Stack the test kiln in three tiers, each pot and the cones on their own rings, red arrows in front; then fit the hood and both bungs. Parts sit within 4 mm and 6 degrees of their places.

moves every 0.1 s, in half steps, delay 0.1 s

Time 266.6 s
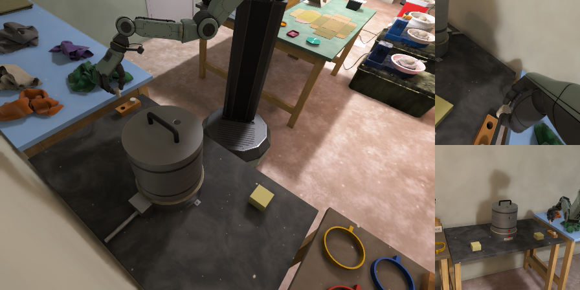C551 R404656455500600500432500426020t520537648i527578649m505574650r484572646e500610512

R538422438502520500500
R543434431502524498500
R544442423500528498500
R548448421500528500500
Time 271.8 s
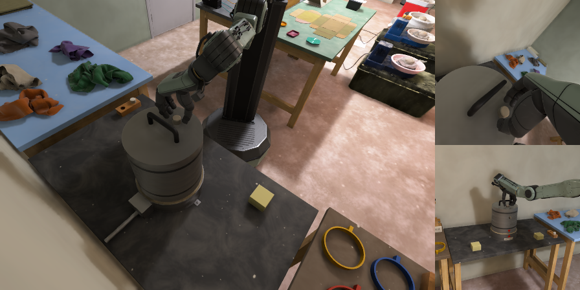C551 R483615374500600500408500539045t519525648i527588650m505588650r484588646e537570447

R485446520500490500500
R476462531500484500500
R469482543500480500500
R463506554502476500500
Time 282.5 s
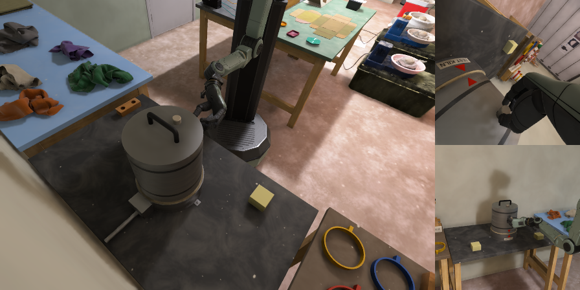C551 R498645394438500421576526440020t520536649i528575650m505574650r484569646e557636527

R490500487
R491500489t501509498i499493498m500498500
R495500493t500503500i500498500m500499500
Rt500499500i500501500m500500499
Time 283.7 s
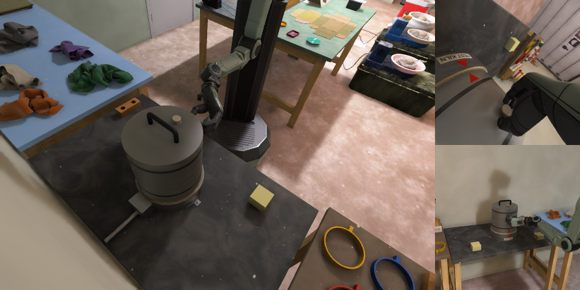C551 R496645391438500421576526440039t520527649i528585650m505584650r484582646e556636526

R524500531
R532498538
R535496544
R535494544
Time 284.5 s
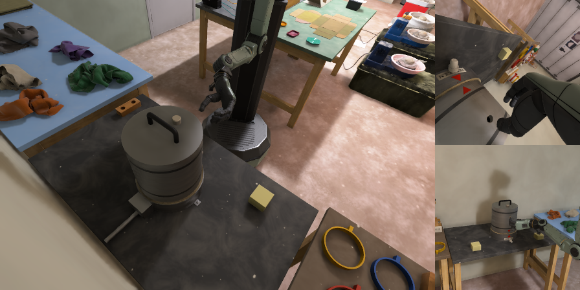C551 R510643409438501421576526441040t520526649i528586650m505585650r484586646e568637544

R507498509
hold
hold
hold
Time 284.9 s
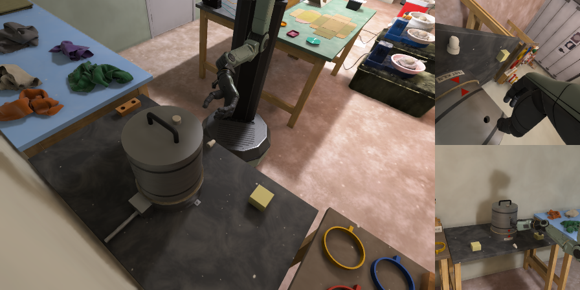C551 R511643410438500421576526440040t520527649i528586650m505585650r484586646e568637546

hold
hold
Rt500498500i500503500m500498499
Rt500488502i498514502m500485490r500491496
Rt500476502i495524502m501472470r501473479
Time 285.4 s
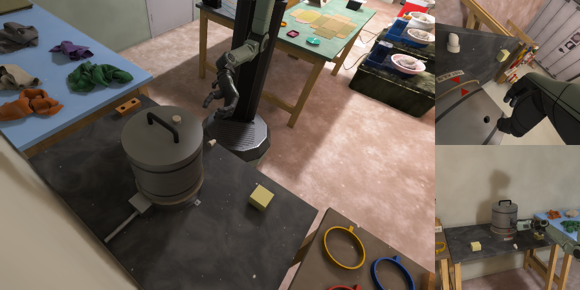C551 R511643410438500421576526440042t520525649i527588651m505584649r484586645e568637545

Rt500472500i493531498m502474455r503464455
Rt500473496i494522496m501485460r503474448
Ri497514496m501495474r502492461
Rt500491498i499505498m501497491r500499485
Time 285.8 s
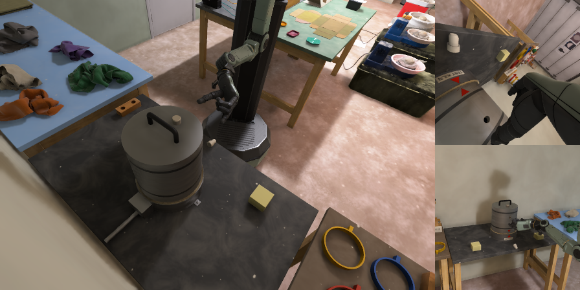C551 R511643410438500421576526440076t519492649i520622649m507553599r487547592e568637545

Rm500500494r500500494
Rr500501496
R500494500t500508502i499492502m500501497
R500478500t500511502i499488502
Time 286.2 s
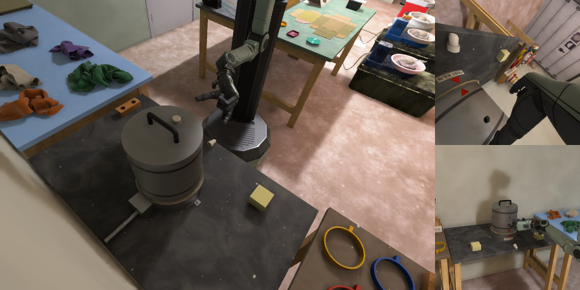C551 R511642410438500421576526440083t519487647i520624648m507553590r487548580e568637545

R502464500502500496500t500512501i500486501
R502458500509502491500t500510500i500489500
R502462500516504484500t500509499i500490500
R500476500523504479500t500509499i500490500
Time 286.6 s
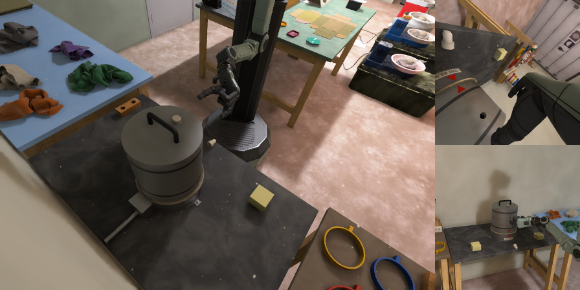C551 R511635411438507422577525441059t520502649i519607650m508553590r487549580e567637543

R498492500525504475500t500510500i500489500
R498504502525506475500t500510500i500490500
R500510502525506475500t500511500i500490500
R500516500525506475500t500510500i500495500
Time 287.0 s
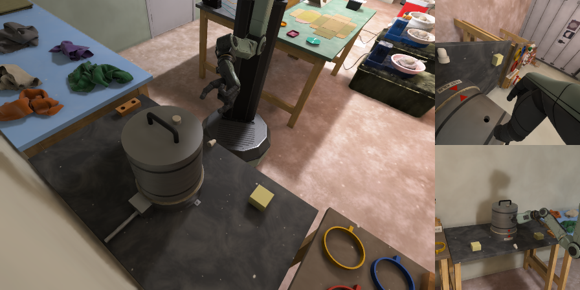C551 R511635411439533428579521442040t520515649i519594650m508553590r487549580e562637535

R500520498527506473500t500503500i500499500
R500524498527504473500t500502500i500495500m500500499r500500499
R498526498525504475500t500499500i500497500m501500500r500499500
R498528500525504475500t500503500m500500501r500500501
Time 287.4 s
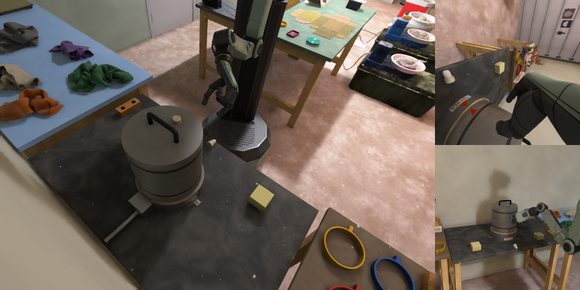C551 R512641411445558440581517443031t520521649i520589650m508552589r487548579e556636525

R498528500527504473500t500504500i500496500m500500501r499500500
R498528498527506473500t500501500i499500500r500501500
R498528498525506475500t500502500i500501500
R496528498525504475500
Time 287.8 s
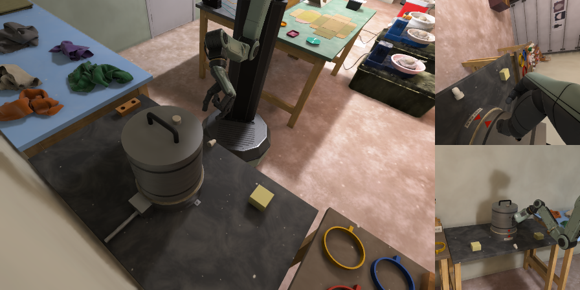C551 R512648412457578455581512443027t520523649i519587650m508552590r486549580e550633516

R496528498527504475500
R496528498527504475500
R496530498525504475500r500499500
R498530498525506473500
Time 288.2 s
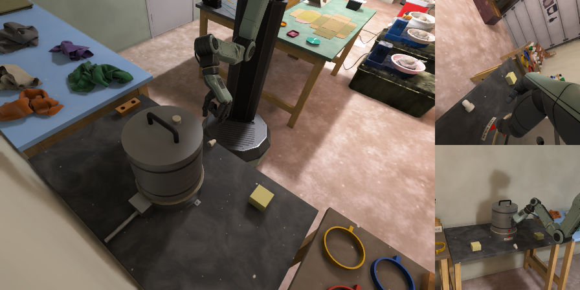C551 R512656412473593474581508442027t520525649i520588650m508552590r487549580e543629506

R498532498525506475500
R496536498525504475500
R496542498525504475500
R496548498525506477500
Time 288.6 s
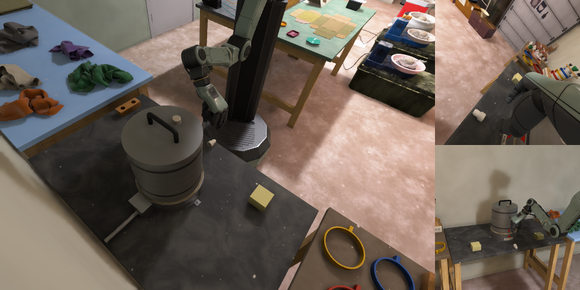C551 R512664413492599494580503440027t520525649i520588650m508552590r487548580e536624498

R496552498523504479500
R496556498518504482500
R498562498514504486500
R500554500507502491500
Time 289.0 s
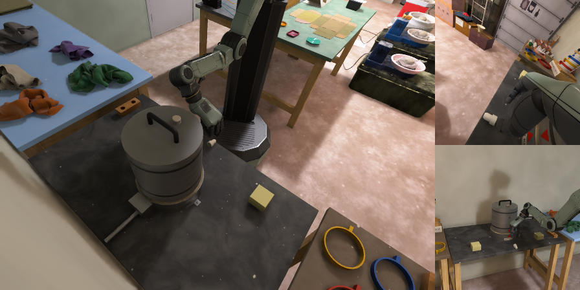C551 R512677413508599511579501438027t520525649i520588650m508552590r487548580e529618490

R500540500502500496500
R500522500
hold
hold
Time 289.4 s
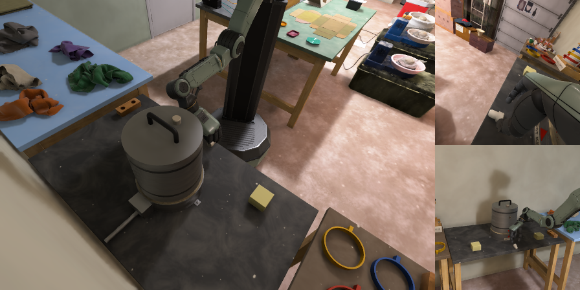C551 R512684413511598514578500438027t520525649i520588650m508552590r487548580e528616489

hold
hold
R500516498t500503500i500497500
R500534496
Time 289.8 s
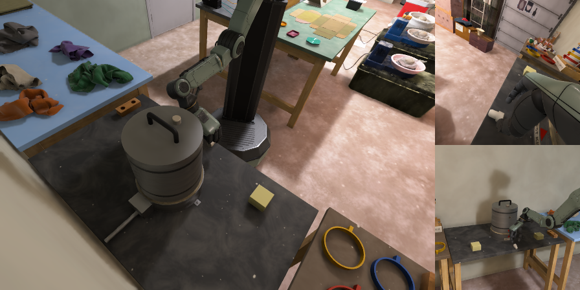C551 R512685413511599513578500438027t520525649i520588650m508552590r487548580e528616489

R502540496t500508499i501491499m500500497r500501498
R500538498t499500500i500499500m499500500r500501500
R500530500t499499500m500500501r500500501
R500522500t500499500i499500500
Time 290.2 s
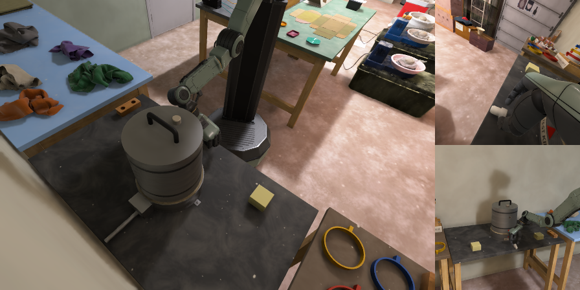C551 R512693412511598514578500438020t519529648i520583650m508552589r487549579e527614486

R500512500t500504500i500495500
R500504500
Rt500504500i501495500
Rt500504500i501495500
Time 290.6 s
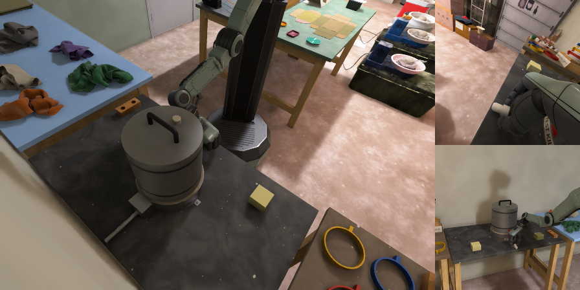C551 R512696412511599513578500438015t519532648i520580650m508552590r487548580e526613486

Ri500495500
Rt500499500i500499500
Rt500505499i500494498m500500499r500500499
Rt501512497i502488496m500499496r500500496
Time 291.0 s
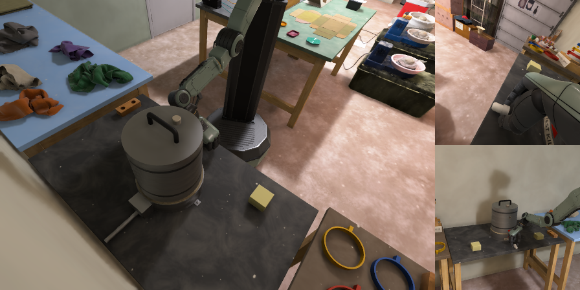C551 R512696412511599513578500438013t519533649i521577650m508552590r487548580e526613486

Rt501517495i502485495
Rm500500496r500500496
Rt502516496m500500496r500500497
Ri502485496m500500496r500500497
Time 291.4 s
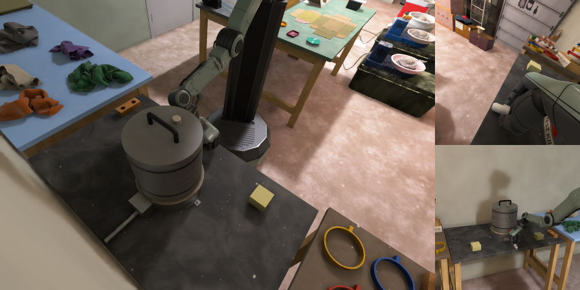C551 R512696412511599513578500438010t519535648i521575650m508552585r487548575e526613486

Rm500500496r500500497
Rm500500496r500501497
R500496500m500500496r500501497
R500482500
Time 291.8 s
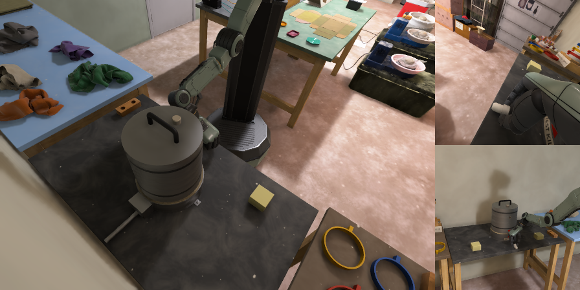C551 R512696412511599513578500438010t519535648i521575650m508552579r487549571e526613486

R500466500500504500500m500501498r500501497
R498452498500514500500
R496444498502522498500m500502498r500501498
R497446496502530498500
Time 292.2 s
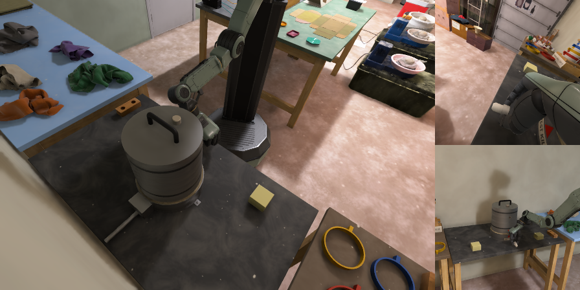C551 R512687412511599513574500432011t519535648i521575650m508553577r487550568e529618491

R495454493502534498500
R495462495502536498500
R495468495500536498500
R495472495500536498500
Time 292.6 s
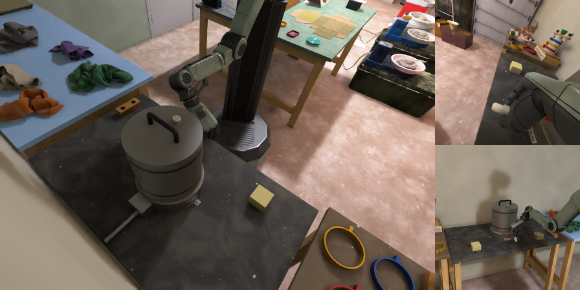C551 R511677410516598510553500415011t519535648i521575650m508554576r487551567e533623497

R495474495500534498500
R495476495500534498500
R495478495500534498500
R497478494500536498500
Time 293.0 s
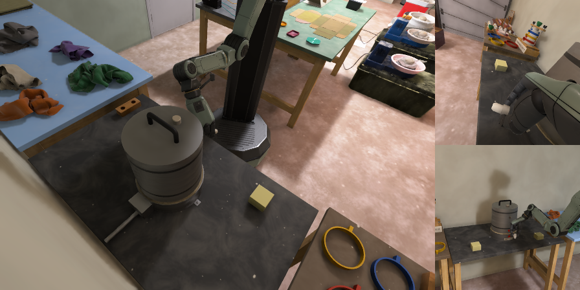C551 R510671409520598506528500404011t519535648i521575650m508554576r487551567e537626502

R497480494500536498500
R497480496500534498500
R495482495500534498500
R495482495500536498500
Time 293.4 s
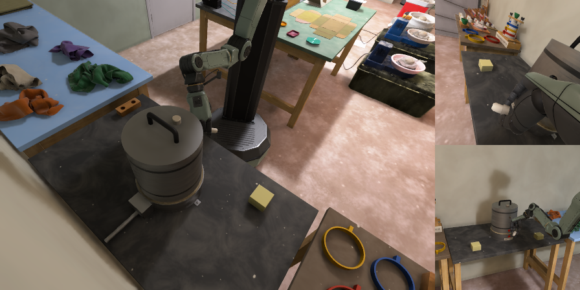C551 R509666408522598500501500400011t519535648i521575650m508554576r487551567e541629506

R495484495500536498500
R497484496500534500500
R497484496500534500500
R497486496500536498500
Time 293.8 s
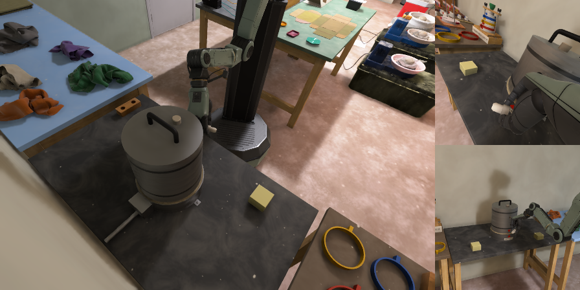C551 R508663406523597494474500403011t519535648i521575650m508554576r487551567e545631509

R497484496498536498500
R497486496500534500500
R497486496500534500500
R497486494498536498500
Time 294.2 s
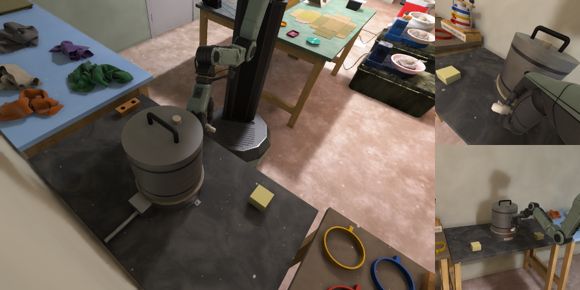C551 R507659405521597487448500414011t519535648i521575650m508554576r487551567e548632511

R497486496498536498500
R497486496500534500500
R497486496500534500500
R497486494498536500500
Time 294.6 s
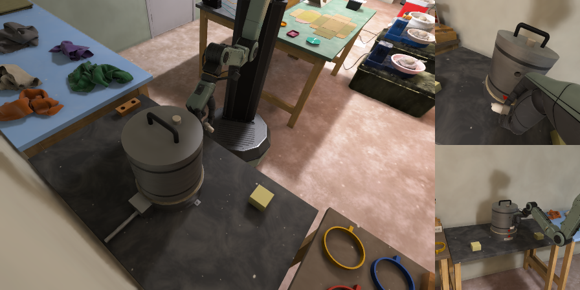C551 R506656404518596481427500432011t519535648i521575650m508554576r487551567e550632510

R497486494498536500500
R497486496500534498500
R498486496500534500500
R499486494498536500500
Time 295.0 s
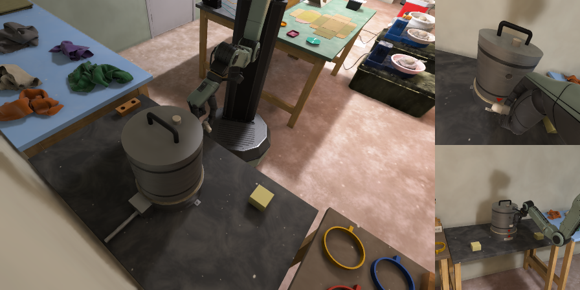C551 R504653402513596475411500454011t519535648i521575650m508554576r487551567e552631507

R497486494498536500500
R497486496500534500500
R498486496500534500500
R499488494498536500500
